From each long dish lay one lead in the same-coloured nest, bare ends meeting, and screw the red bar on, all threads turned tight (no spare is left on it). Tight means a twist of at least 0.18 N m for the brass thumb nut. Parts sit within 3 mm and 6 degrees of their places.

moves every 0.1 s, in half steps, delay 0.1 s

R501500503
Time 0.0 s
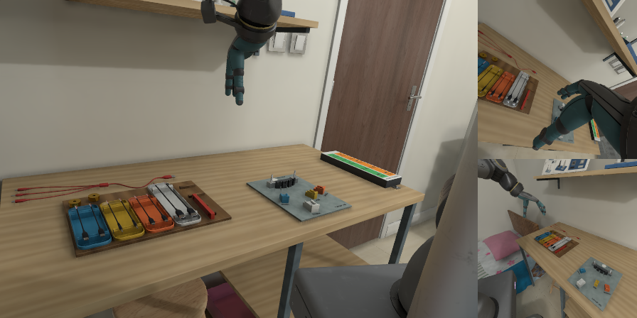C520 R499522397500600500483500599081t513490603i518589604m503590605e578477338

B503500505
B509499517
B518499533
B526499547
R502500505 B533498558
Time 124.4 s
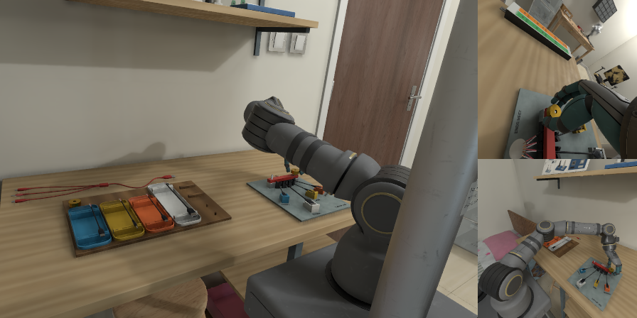C520 R552591490498600501600502509028t514519604i520559605m505561605e516537407

R502500496502356496500i500501500m500499500
R503502497502366496500m500499500
R503502497502380496500
R500500500503398497500t499500500
R498496501503412500500
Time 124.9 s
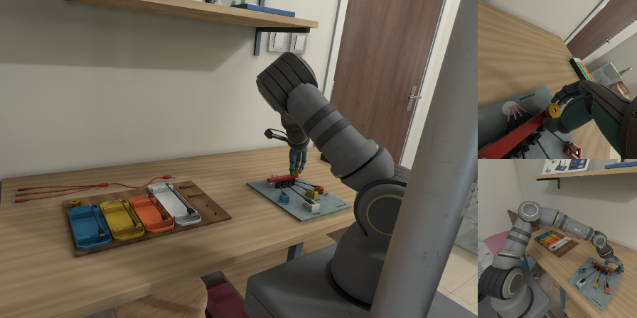C520 R553591489499600499549501587030t514518604i520560605m505561605e524512396

R498492504503422500500
R500490503503426500500
R500490503503424500500
R500492503502414499500
R500492503502400499500
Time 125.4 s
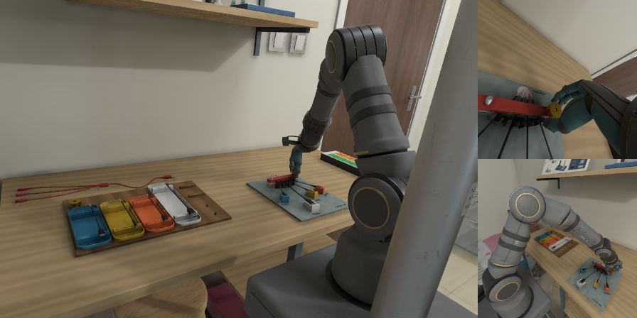C520 R553592489500600499494501600030t513518604i520560605m505561605e553499399

R498494504501382502500e585520541
R498496504500368503500
R497498503501358504500
R500500500500354503500
R502500499500352503500
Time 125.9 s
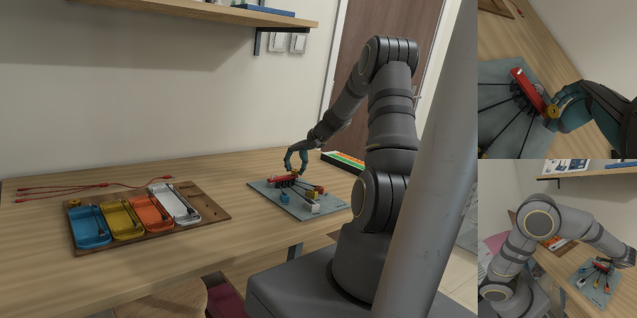C520 R552590489502600500424501565030t513518604i520560605m505561605e569503408

R504502499498352501500
R504502499497356500500
R503502497497366500500
R503502497499382498500
R503500497499418498500
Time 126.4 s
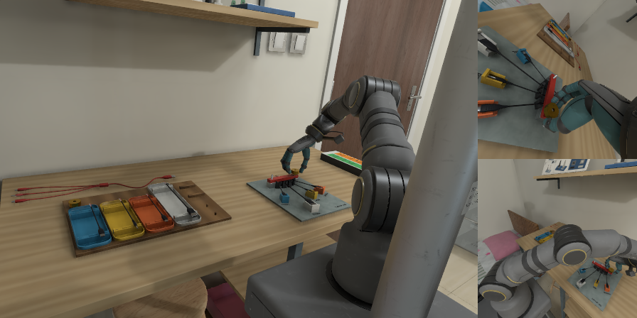C520 R552590489500600501405500469030t513518604i520560605m505561605e573524425

hold
hold
hold
hold
Rm500499500
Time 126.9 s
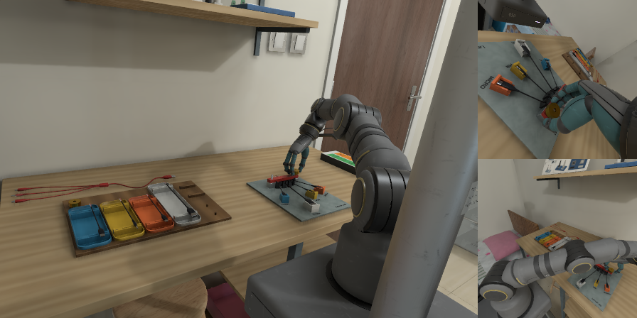C520 R553591489500600501422501438030t513518604i520560605m505561605e570537430

R499500498498502501500t500505500i500496500m500495500
R499500498498504501500
R499500498498508501500m500495500
R500500500500512500500t500504500i500496500m500499500
R500500500500520500500t500499500
R500500500500530500500t500501499i499501500m500498499
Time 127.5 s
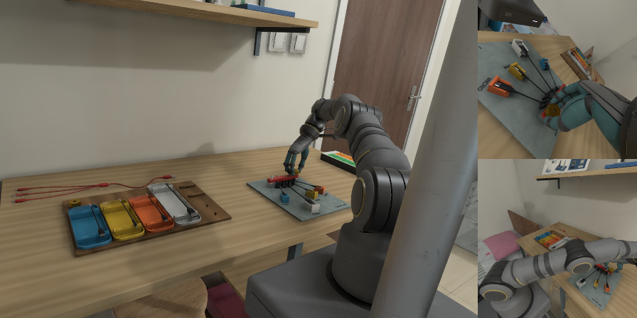C520 R553591489500600500419500441022t513522605i521557605m505557606e570536430

R500500500500552500500t501505499i499499500m500496499
R500498500500576500500t501510498i499497499m500494498
R500498500500604500500m500496499
R500498497500624500500t502509498i499496499m500496499e506386427
R500498497500636500500t502508498i499497499
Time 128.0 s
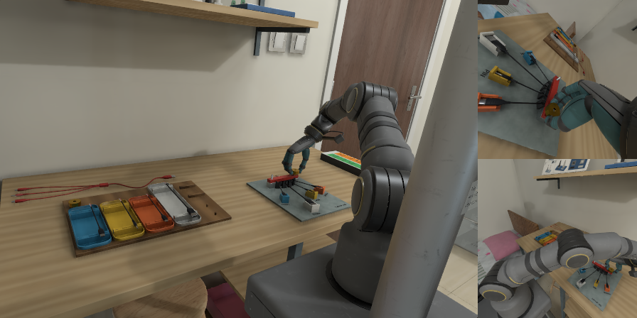C520 R552591489500600500403500476020t512523604i520556605m506554605e574522424

R500498497500642500500t502507498i500498499m500498499
R500498497500644500500t502509498
R500498497500644500500t502510498i500498500m500497499
R500498497500638500500t503511498i499497500
R499498498500628500500
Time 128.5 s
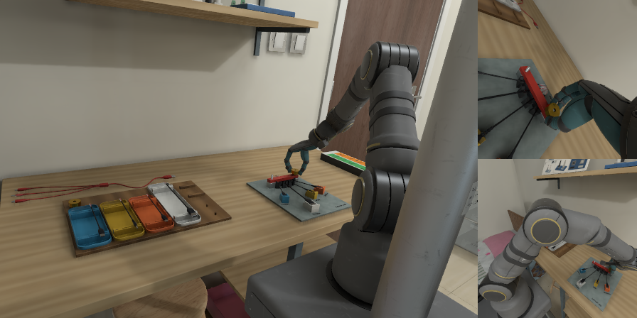C520 R553591489500600499426501567020t512523604i520556605m506554605e570503408

R499498498500610500500i499496499
R497500500503592500500m499495498
R496498501503576500500t502508497
R496498501502564499500
R497498503502558499500
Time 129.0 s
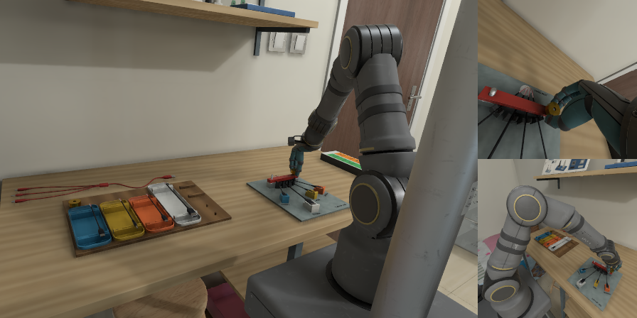C520 R553591488499600499492501600019t513524604i520557605m505555605e555498399

R497498503500556497500
R497498503500556497500
R497496503500560497500
R497496503500568497500
R497496503500580497500e379600488
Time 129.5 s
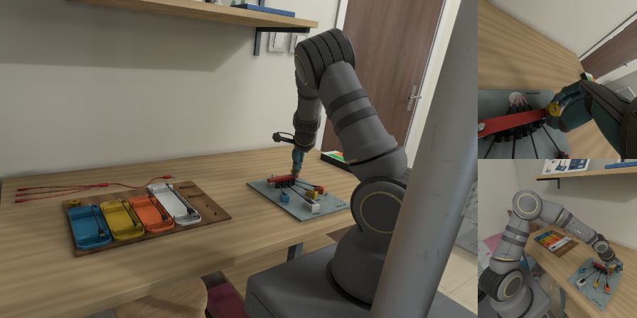C520 R553591488499600499533501595019t513524604i520556605m505554605e534505397

R497496503502600499500t502509498m500497499
R497496503502620499500
R497496503502636499500
R497498503500644497500
R500498503500646497500
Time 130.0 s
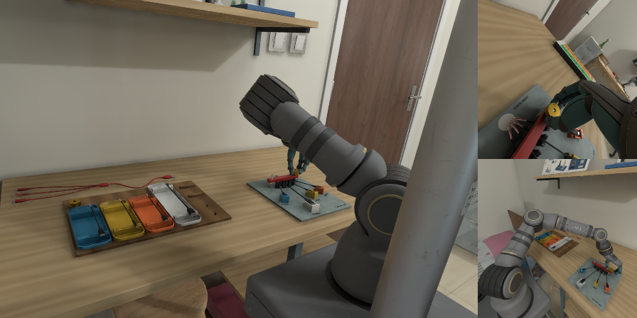C520 R553591489498600499586502551020t512523604i520556605m505554605e514527399

R501498502499644496500
R501500502499636498500
R501498502499622498500
R503498500497584500500
R504498499498546501500
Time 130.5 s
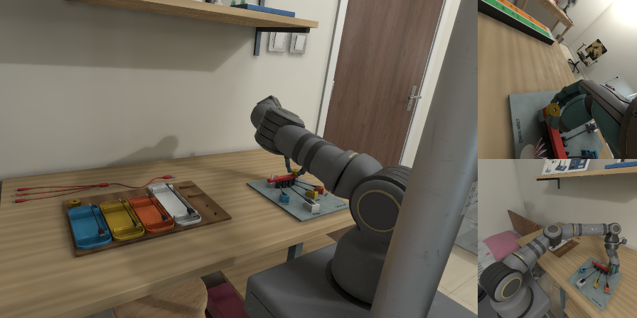C520 R552591489500600501587500451019t511524604i520557605m505556605e531544422

hold
hold
hold
Rt503508498
R503498500498498501500t502504499i500498499m500498499
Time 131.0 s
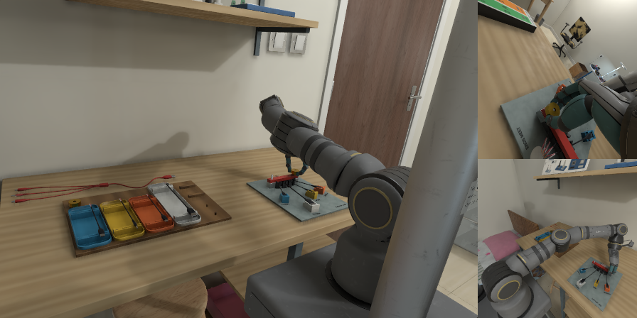C520 R552591489500600500580500441019t512524604i520556605m505555605e534544424

R503498500500494500500t500501500i500501500m500501500
R503498500500480500500t500499500
R500498500500458500500t500499500i500502500m500502500e446490462
R500498500500426500500t500498500i500503500m500503500
R500498500500394500500t500498500i500503500m500503500
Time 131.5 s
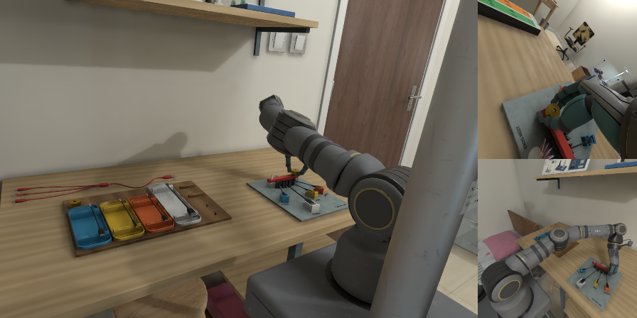C520 R553591489500600500586500448023t512521604i520557605m505556605e531543422

R500498500500372500500i500501500
R500498497502360499500m500501500e427434386
R502500496500354497500m500502500
R502500496500352497500t501499500i500501500
R502500496500356497500
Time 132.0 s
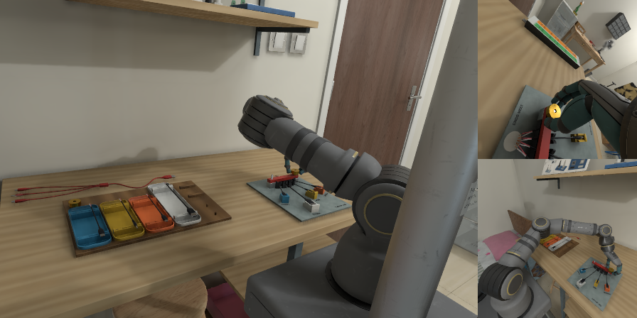C520 R552591489498600500596502529027t512520604i520559605m505559605e515533402

R503502497502366499500t501499500
R502502499502380499500
R500500500504398499500t500499500m501500500
R498496501504412499500
R497492503504422499500
